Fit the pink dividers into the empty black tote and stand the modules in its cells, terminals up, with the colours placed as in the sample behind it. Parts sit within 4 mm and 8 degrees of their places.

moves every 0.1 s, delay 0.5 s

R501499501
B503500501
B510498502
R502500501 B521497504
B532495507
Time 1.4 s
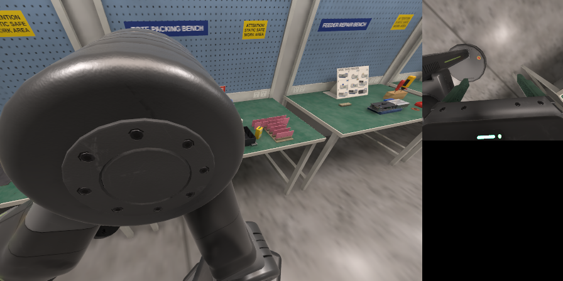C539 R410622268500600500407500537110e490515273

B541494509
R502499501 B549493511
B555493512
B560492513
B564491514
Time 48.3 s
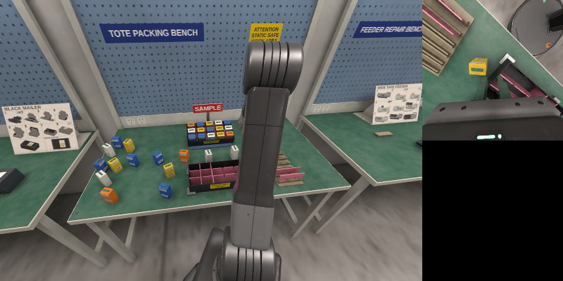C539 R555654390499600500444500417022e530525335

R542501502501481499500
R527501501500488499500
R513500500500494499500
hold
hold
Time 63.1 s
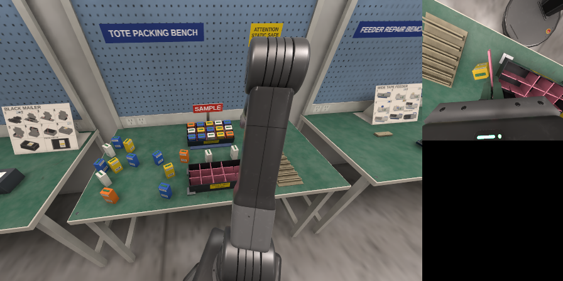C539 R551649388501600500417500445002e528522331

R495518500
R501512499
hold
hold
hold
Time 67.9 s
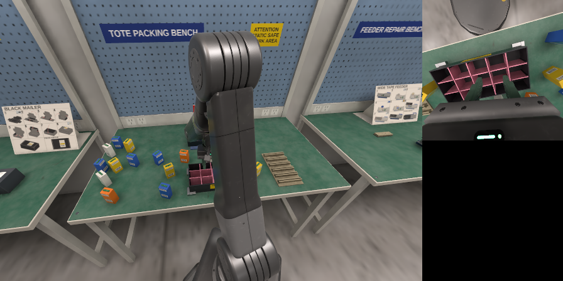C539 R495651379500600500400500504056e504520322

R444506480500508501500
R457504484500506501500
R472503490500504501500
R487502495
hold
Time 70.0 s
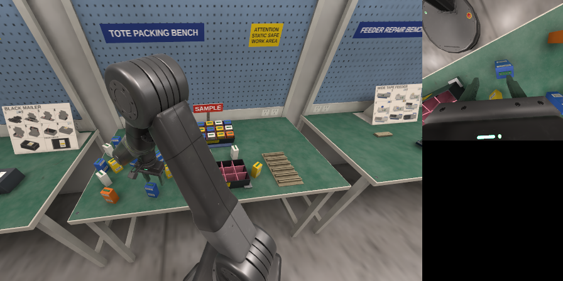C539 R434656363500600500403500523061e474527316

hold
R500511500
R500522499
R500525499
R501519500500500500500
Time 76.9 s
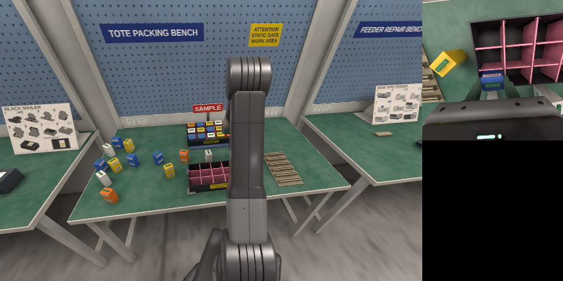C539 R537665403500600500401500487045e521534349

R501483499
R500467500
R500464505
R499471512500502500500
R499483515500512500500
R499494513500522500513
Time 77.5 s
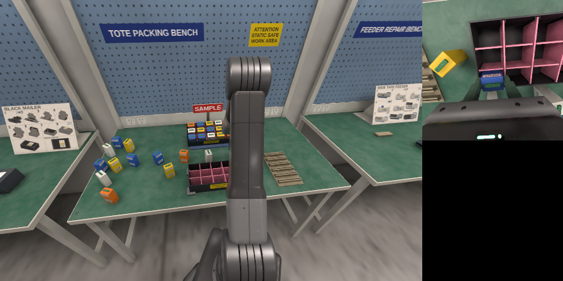C539 R536665403500600500401500487049e521534349

R500500512500529500500
R499501513500533501500
R499502514500534500500
R499504515500533500500
R499504517501533500500
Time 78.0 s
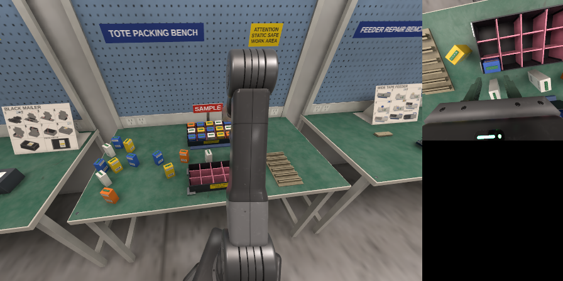C539 R536651409500600500400500499049e520529342

R499504519501534500500
R499505520500534500500
R498506519500533500500
R498505518501531500500
R499504515501527500500
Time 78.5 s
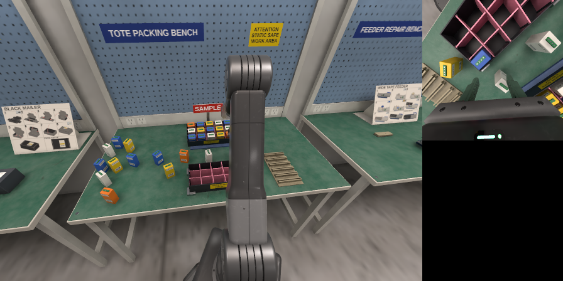C539 R536652417500600500417500556062e520533347

R500502509500516500500
hold
hold
hold
R500511499501501500500
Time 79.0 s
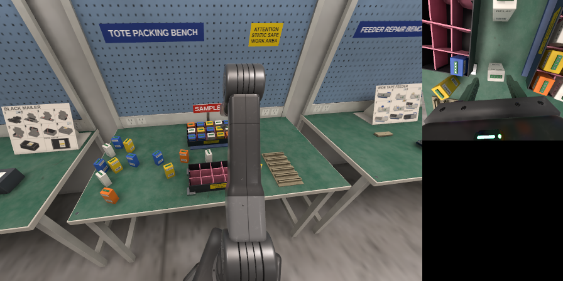C539 R535655427500600500465500594062e520539355

R501523499
R501525498500501500500
R500519499
R500510498
hold
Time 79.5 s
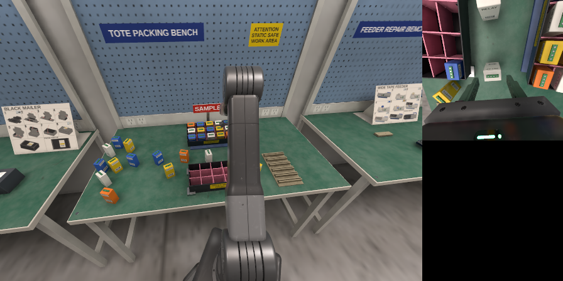C539 R535656429500600500474500596062e520541357

hold
R500499499500500500472
hold
hold
hold
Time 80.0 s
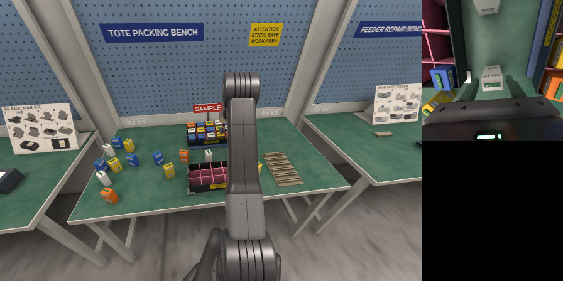C539 R535666429500600500475500597062e520546361

hold
hold
hold
hold
R501482499
R501465499500497501500
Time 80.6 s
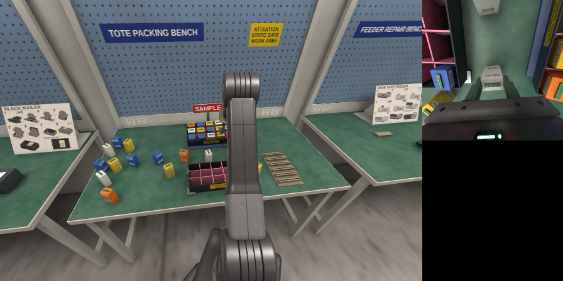C539 R535666429500600500475500597045e520546361

R501457496500485501500
R501460492500472500500
R501465485500466500500
R502472479500466500500
R503479473500466500500
R503485469500465500500
R504492464500465500500
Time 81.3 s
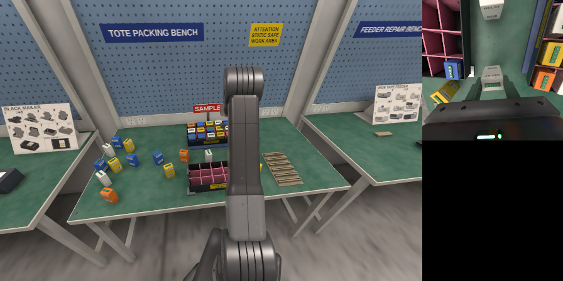C539 R535655428499600500466500594045e520540356

R504496459500465500500
R504499455500465500500
R504501455500467500500
R504501462500473499500
R503500473500480499500
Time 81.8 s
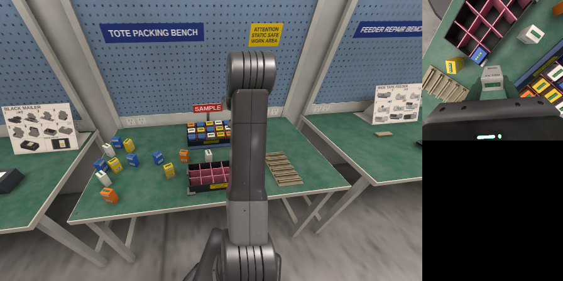C539 R536641417500600500416500554045e520529342

R501500485499489500500
hold
hold
hold
R500514500
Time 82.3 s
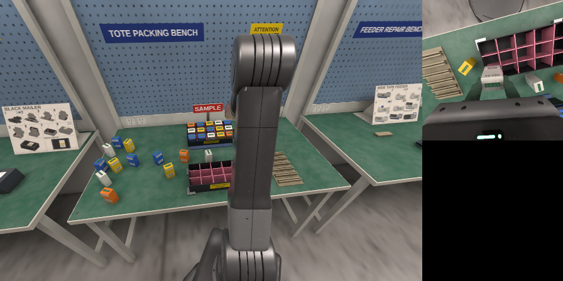C539 R538641395500600501400500496045e521521328

R500530500
R500541500
R499543499
R500536499501500500500
R500525499
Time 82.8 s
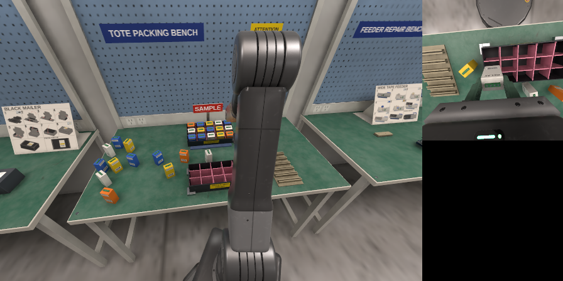C539 R538641391500600500401500487045e521520326

R500514498
R500507498
R500503499
hold
hold
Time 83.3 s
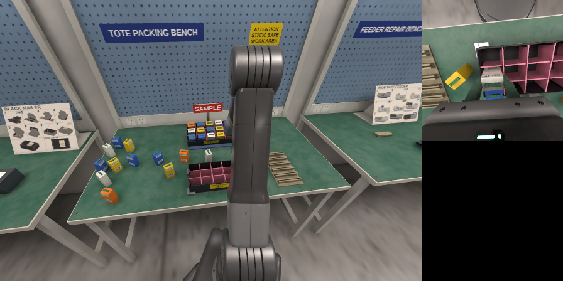C539 R538661392500600500401500487045e522527340

R500500499500500500510
R500500499500500500504
hold
hold
hold
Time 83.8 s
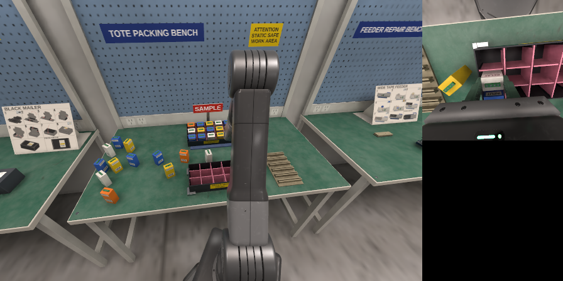C539 R538665392500600500401500487045e522529343

hold
hold
hold
R500482499
R497465500
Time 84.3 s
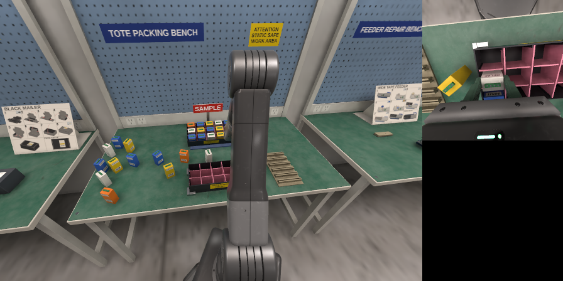C539 R538666392500600500401500487049e521530343

R483461505500501500500
R465468513500503500513
R450483519500505500500
R442496521500507500500
R439504522500507500500
R439506522500507501500
R439506522500506501500
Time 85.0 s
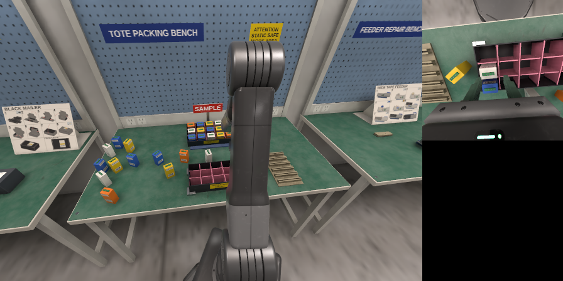C539 R533653394500600500401500488049e520524335

R439506522500506501500
R439506522500507501500
R440506522501507501500
R443505521501506501500
R448505518500505501500
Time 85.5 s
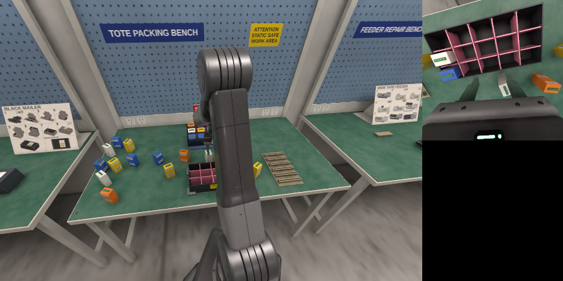C539 R502652405501600500400501500062e506527338

R460504514500504500500
R474502509501503500500
R488500504
hold
R501499499500500501500
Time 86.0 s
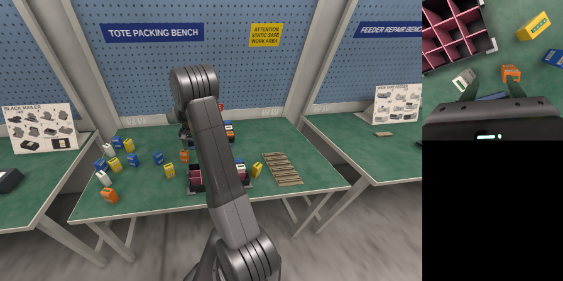C539 R469655417500600500401500512062e489538346

hold
hold
R500511499
R500522498500501500500
R500524498
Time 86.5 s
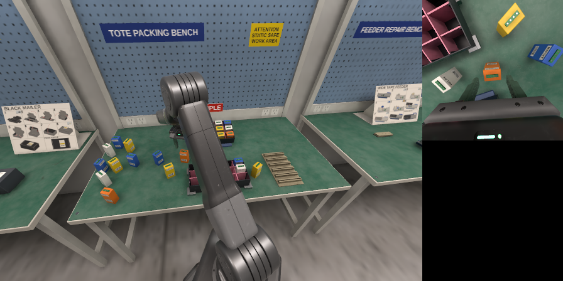C539 R459656421500600500401500516062e482543349

R500518499
R501511499
hold
hold
R500498498500500500472
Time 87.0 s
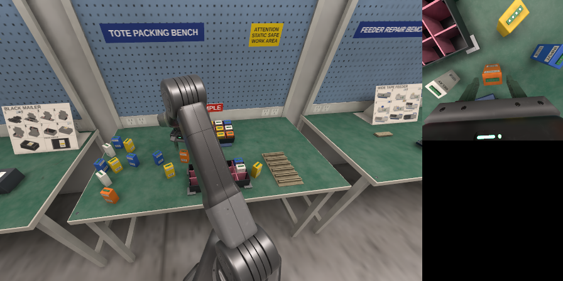C539 R459662421500600500401500517062e481545351

hold
hold
hold
hold
hold
hold
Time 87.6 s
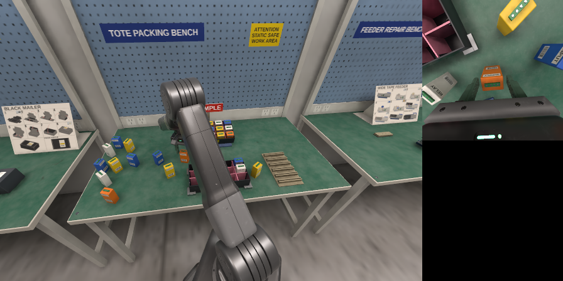C539 R459666421500600500401500517062e480548353

R501499499
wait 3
R501482499
R502464499500499500500
R508449495501497500500
R517446490500495500500
R533455482500494500500
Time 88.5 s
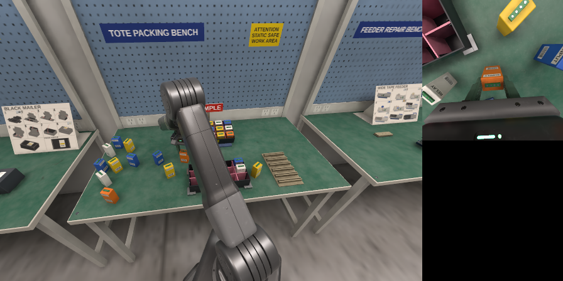C539 R459666421500600500401500517045e480548353

R547471475500494500500
R555486471500494500500
R558495470500494500500
R558500470499495499500
R558501470499495499500
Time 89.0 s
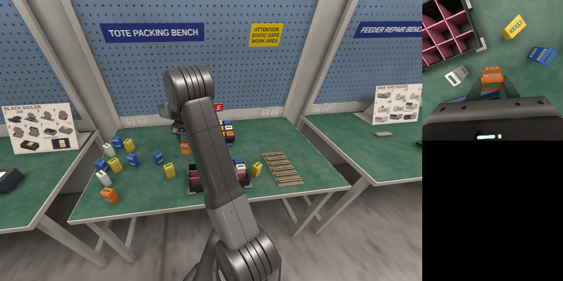C539 R465645418500600500401500511045e486538344

R558501470500495499500
R558501470500495500500
R558501470500495500500
R558501470500495499500
R555501471500495499500
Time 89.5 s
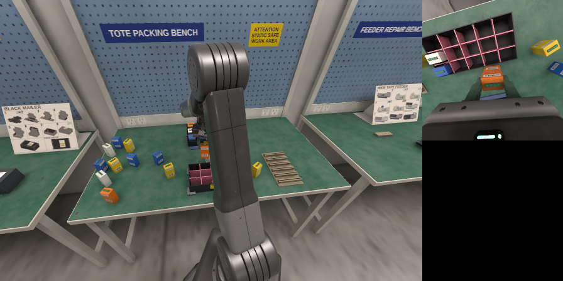C539 R494640403500600500400500500045e502524332

R550501474500496499500
R538501481500497499500
R525500487
R512500494500499499500
hold
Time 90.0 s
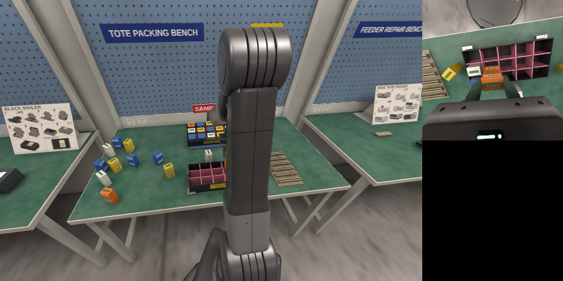C539 R525641387499600500400499491045e516518322

hold
hold
R500499499
hold
R500507499
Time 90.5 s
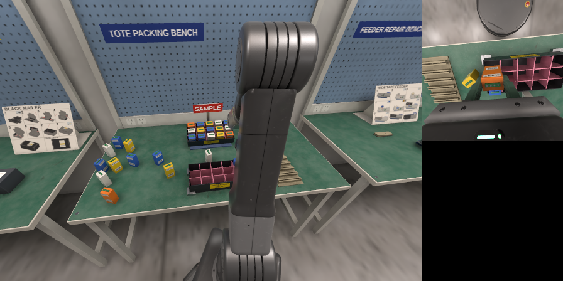C539 R540641380500600501401500487045e522516317

R500522499
R500536500
R500543500
R500540499
R500530499
R500519499
R500510499
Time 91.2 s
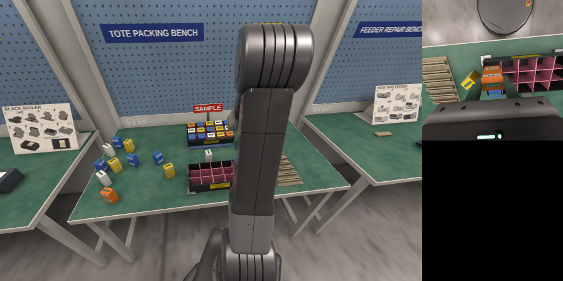C539 R540646380500600500401500487045e522518321

R500505499
hold
R500501499500500500500
hold
hold
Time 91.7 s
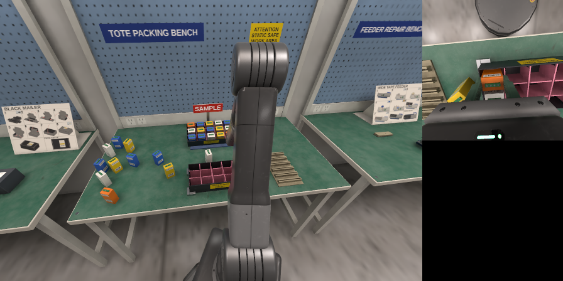C539 R540664380500600500401500487045e522525337

R500501498500500500510
R500501498500500500504
hold
hold
hold
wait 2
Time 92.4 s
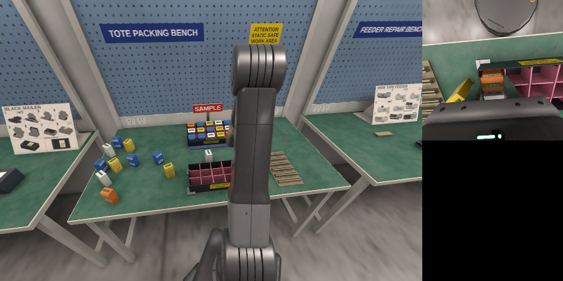C539 R540665380500600500401500486045e522526338

hold
R500482499
R499466500
R493463505500501500500
R487470512500504500513
R481482518500515500500
R476493521500527500500
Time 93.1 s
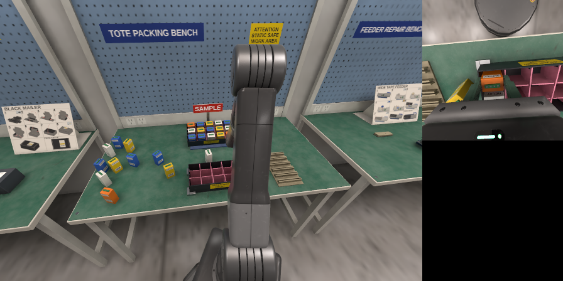C539 R540665380500600500401500486049e522526338

R470501525500533500500
R466504529500534501500
R464505532500534501500
R463506532500534500500
R463506532500534500500
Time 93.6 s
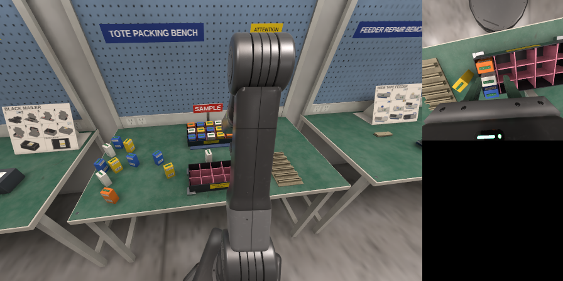C539 R533650386500600500400500502057e520520327

R463506532501533501500
R464505532501533501500
R466505530501532500500
R473504523500526500500
R481503516500518501500
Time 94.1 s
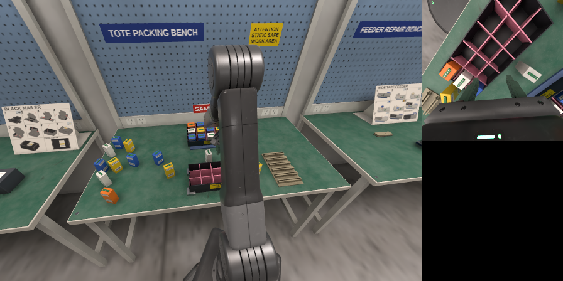C539 R514653403501600499421501562062e511526337

R491501508501509501500
hold
hold
hold
R501511499
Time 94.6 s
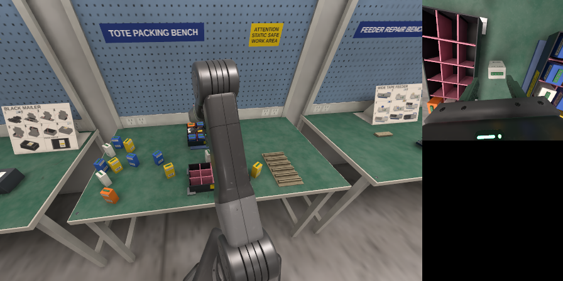C539 R497656418500600499465501594062e502535348

R501522499
R501524499
R501519499
R501510498
hold
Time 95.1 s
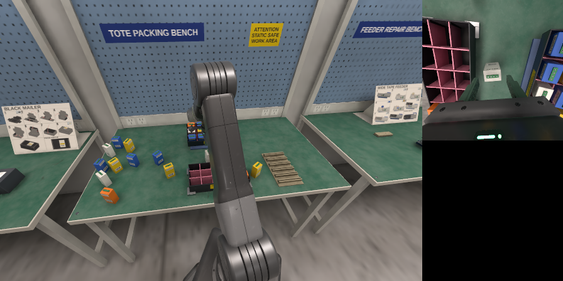C539 R495656420500600500469500595062e500537349

R500499499
R500499499500500500472
hold
hold
hold
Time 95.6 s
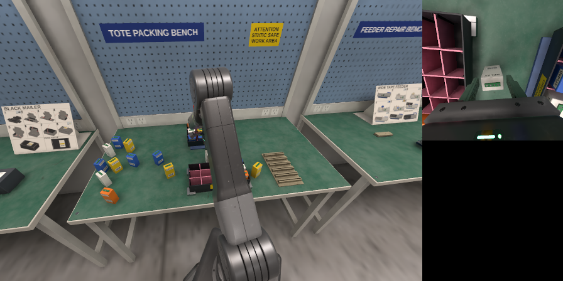C539 R496666419500600500469500595062e499542354

hold
hold
hold
hold
R501483499
R501467499500498500500
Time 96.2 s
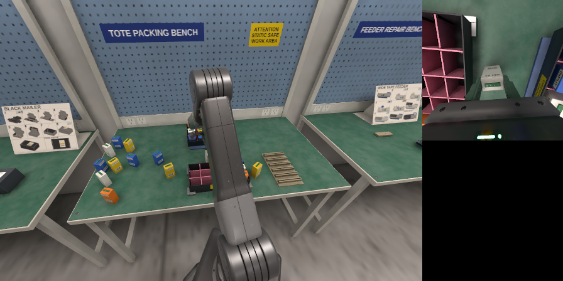C539 R496666419500600500469500595045e499542354

R502460498500487500500
R505462496500474500500
R510466493500468500500
R514472489500467500500
R518479486500467500500
R520484485500466500500
R524489482500466500500
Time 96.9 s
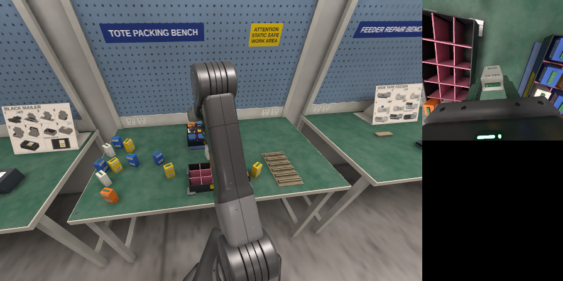C539 R496653419500600500457500590045e501536349

R527493480500466500500
R530497478500466500500
R532500477500468499500
R528501479500473499500
R520500484500480500500
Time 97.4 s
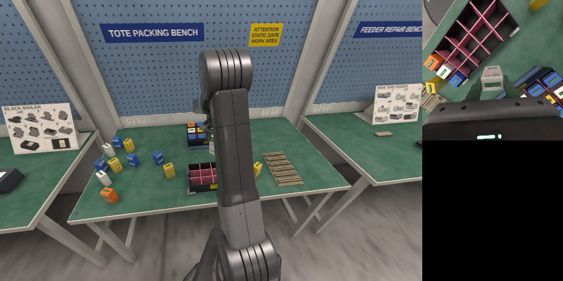C539 R505641413500600500412500547045e506528339

R511500491500489500500
hold
hold
hold
R501514499
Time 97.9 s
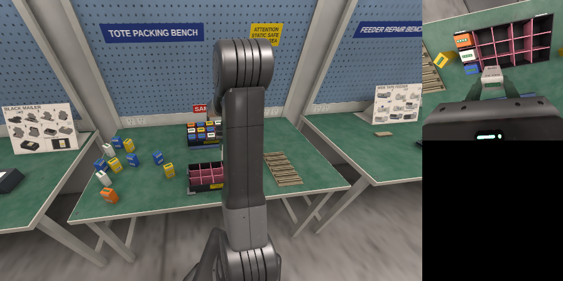C539 R520641403500600500400500492045e513523332

R501530499
R500541499
R500543499
R500535499
R501524498
R500514498
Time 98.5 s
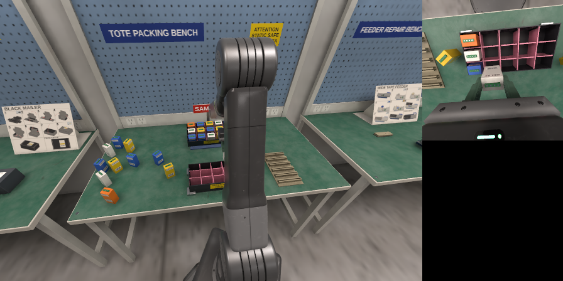C539 R522643401500600500401500486045e514523333

R500508498
hold
R501500499
hold
hold
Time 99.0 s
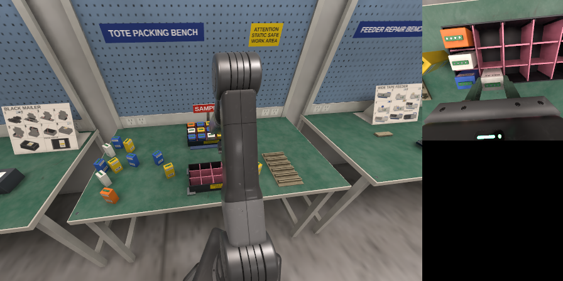C539 R522663401500600500401500486045e513531345

R500500499500500500510
R500500499500500500504
hold
hold
hold
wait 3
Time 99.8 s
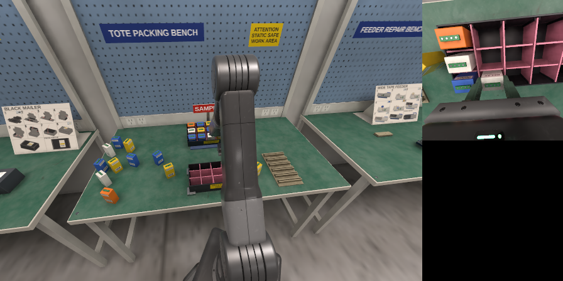C539 R522665401500600500401500486045e513532347

R501481499
R503463499500499500500
R515461496500495500500
R531473494500489500513
R548489492500480500500
R559502490500472500500
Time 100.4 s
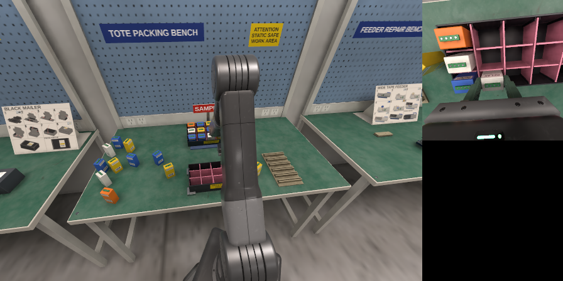C539 R522665401500600500401500486049e513532346

R562510489500471500500
R558511489500474499500
R544508492500480499500
R529505494500487499500
R514503497500493499500
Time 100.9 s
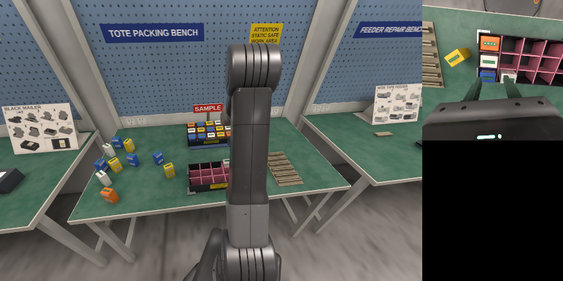C539 R537651399500600500407500464059e520525337

R505501499
hold
hold
R498511498
R498522498501501500500
